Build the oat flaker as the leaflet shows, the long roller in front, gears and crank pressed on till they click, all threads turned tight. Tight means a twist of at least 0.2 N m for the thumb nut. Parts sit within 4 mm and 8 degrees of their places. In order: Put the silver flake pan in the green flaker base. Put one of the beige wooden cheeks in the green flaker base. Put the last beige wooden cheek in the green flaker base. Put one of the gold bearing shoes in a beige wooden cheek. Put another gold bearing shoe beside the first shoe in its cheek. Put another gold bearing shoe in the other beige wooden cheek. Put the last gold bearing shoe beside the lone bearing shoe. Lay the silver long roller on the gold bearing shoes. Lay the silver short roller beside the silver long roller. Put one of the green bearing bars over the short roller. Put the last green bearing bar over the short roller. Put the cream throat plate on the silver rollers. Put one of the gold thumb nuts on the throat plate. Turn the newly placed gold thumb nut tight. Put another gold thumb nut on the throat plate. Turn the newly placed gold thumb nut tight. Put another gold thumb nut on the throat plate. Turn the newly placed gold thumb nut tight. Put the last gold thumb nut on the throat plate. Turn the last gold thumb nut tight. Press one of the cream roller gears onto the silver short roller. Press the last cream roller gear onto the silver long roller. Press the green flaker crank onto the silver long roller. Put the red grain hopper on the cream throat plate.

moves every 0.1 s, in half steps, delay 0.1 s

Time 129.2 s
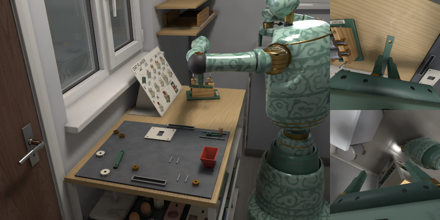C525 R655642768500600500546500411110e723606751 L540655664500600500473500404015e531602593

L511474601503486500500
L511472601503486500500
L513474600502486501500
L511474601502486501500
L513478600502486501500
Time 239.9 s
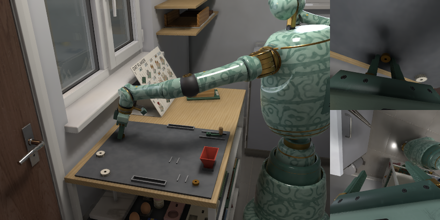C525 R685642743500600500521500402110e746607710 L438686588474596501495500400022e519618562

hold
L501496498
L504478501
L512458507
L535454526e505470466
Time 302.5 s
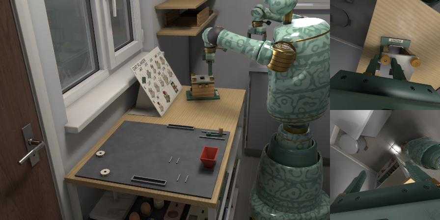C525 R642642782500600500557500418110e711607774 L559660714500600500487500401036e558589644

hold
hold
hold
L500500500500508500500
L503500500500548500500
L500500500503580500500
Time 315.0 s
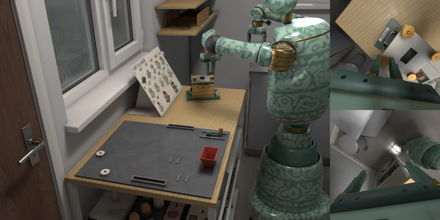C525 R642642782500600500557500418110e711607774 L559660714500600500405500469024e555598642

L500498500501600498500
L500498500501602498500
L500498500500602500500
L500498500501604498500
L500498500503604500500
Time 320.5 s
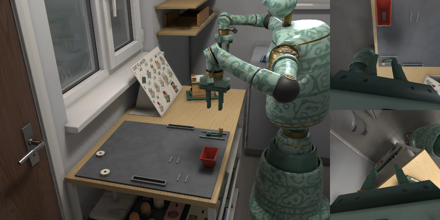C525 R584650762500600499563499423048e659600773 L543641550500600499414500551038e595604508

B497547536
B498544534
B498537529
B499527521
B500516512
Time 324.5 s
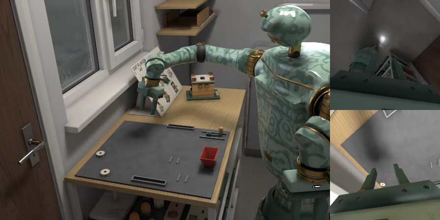C525 R471659583477597495578515440048e538605636 L574641398500600500400500496038e642604388

R409536439480540530500
R411534438477538530500
R410534437474538531500
R409536439473538530500
R410536440471536528500
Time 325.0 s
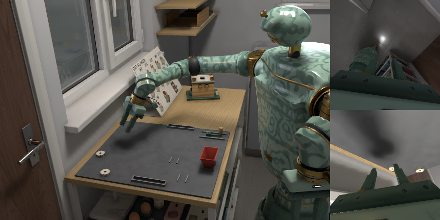C525 R446669566450586489546516413048e528617622 L574641398500600500400500496038e642604388

R418538443471532528500
R426540449471528526500
R445542466480520517500
R466540485490510510500
R485524496497504508500
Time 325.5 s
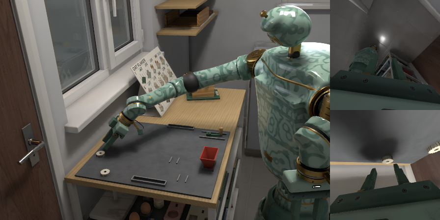C525 R427680553433572486521501402048e523630603 L574641398500600500400500496038e642604388

hold
R500498500
R500500500500500500500
hold
hold
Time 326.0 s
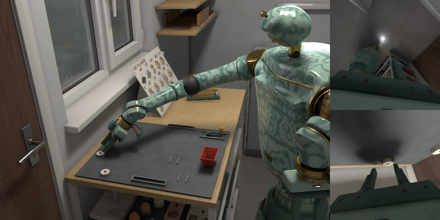C525 R425682553431571486520500402048e523632601 L574641398500600500400500496038e642604388

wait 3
R501496498
hold
hold
R502500501
hold
R498506496
R491516486
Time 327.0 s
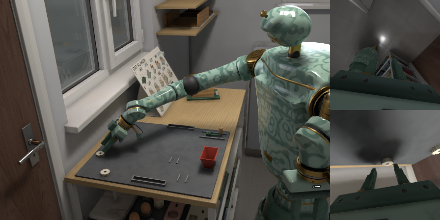C525 R425682552431571486520500402048e523632601 L574641398500600500400500496038e642604388

R486524482
R484522488
R488514496
hold
hold
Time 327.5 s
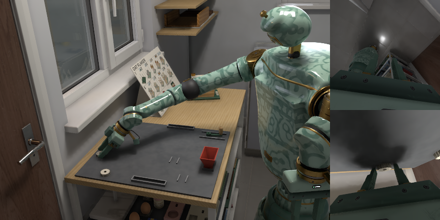C525 R422687549431571486520500402048e522634593 L574641398500600500400500496038e642604388

hold
R502500501500500500460
R500500500500500500460
R500498500500500500464
hold
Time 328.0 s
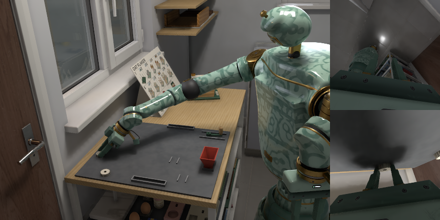C525 R422687549431571486520500402031e522634592 L574641398500600500400500496038e642604388

R506488502
R518472506
R531458516
R542448531
R551446549
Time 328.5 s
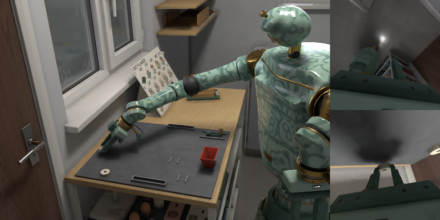C525 R427681552431571486520500402031e523632600 L574641398500600500400500496038e642604388

R563448560
R567450563
R568450566500500500500
R569452567e552464587
R571452569e557460583
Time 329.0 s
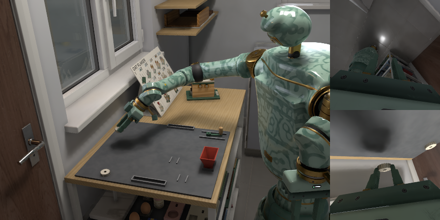C525 R444667568430570486520500402031e532626625 L574641398500600500400500496038e643604388

R569452567e562462574
R571450566e568462569
R571452566500498500500e573462563
R569454565e577458558
R559460557
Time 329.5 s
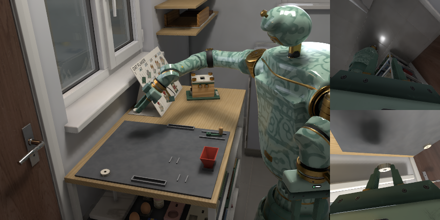C525 R464654587430570485521500402031e550615645 L574641398500600500400500496038e643604388

R546468545
R531478528
R513490512
hold
hold
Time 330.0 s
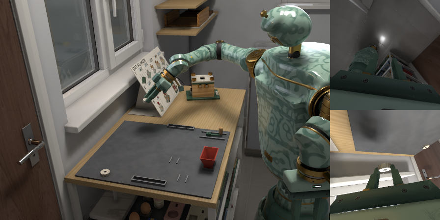C525 R472648595431570485521500402031e563608653 L574641398500600500400500496038e643604388

hold
R502498501
B498495495
B493486487
B489477479
B485469471
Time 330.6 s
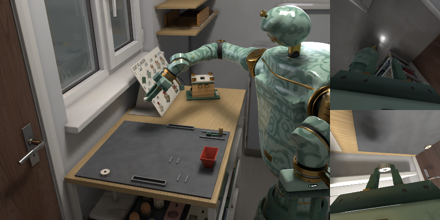C525 R474648600431571487519500402031e566608657 L572641401500600500400500498038e641605391

B482464466
B481462465
B482463466
B484466468
B487472474
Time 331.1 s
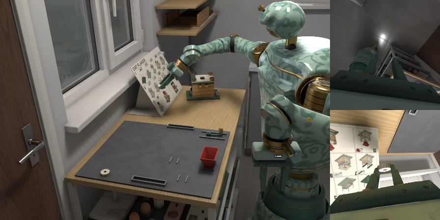C525 R492648644429570496505500400031e593608689 L562641433500600499401500512038e628604415

B490480482
B495490491
B498493494
B497487489
B494478481
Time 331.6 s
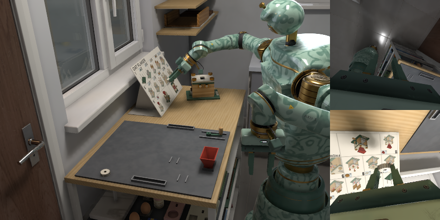C525 R500648658429571500500500400031e601608697 L559641444500600500401500517038e625604422

B492469474
B491462468
B490458465
B489459466
B489461467
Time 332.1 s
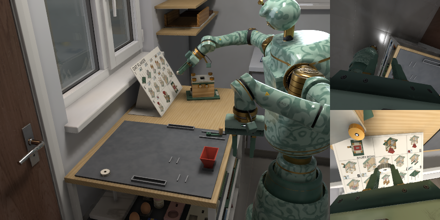C525 R518648694430571508489500401031e626608723 L551641475500600500404500528038e613604447

B492469473
B494477480
B497487489
hold
hold
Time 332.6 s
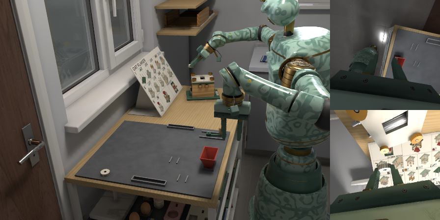C525 R532648716430571513481500402031e638608734 L549641495500600499406500535038e609604459

hold
hold
hold
R506508512479500512500
R512518521456500522500
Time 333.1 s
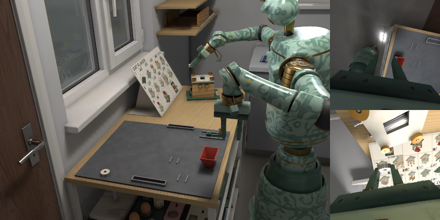C525 R532648716430571513481500402031e639608734 L549641495500600500406500535038e609604459

R515516526450498523500
R515514524454498518500
R513514520458498516500
R511510518462498514500
R511508518466498512500
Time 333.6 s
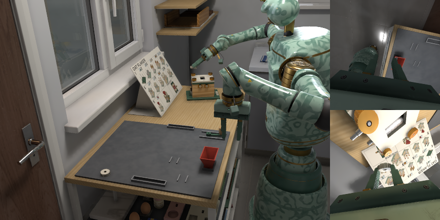C525 R536653722419556484485454412031e651604733 L549641494500600500406500535038e609604459

R509508514468498509500
R508508513468496509500
R511512516461494508500
R514516521451490508500
R515518524443488509500
